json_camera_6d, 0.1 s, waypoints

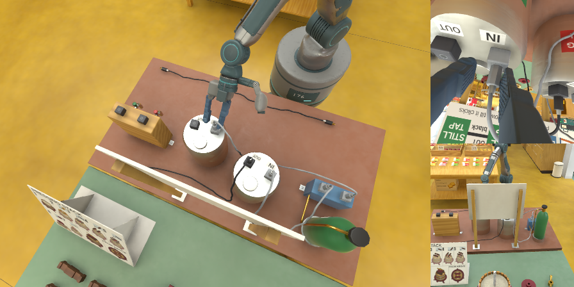R 12 -70 793, -21 85 48, 91 35 -23, 38. Base. Camera 980, -9 -33 -94
{"arm": {"position": [0.012, -0.070, 0.793], "rotation": [0.360, -0.394, 0.846, 0.910, 0.349, -0.225], "gripper": 0.038}, "base": [0.000, 0.000, 0.000]}

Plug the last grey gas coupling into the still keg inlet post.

{"arm": {"position": [0.017, -0.078, 0.786], "rotation": [0.357, -0.398, 0.845, 0.912, 0.346, -0.221], "gripper": 0.038}, "base": [0.000, 0.001, 0.000]}
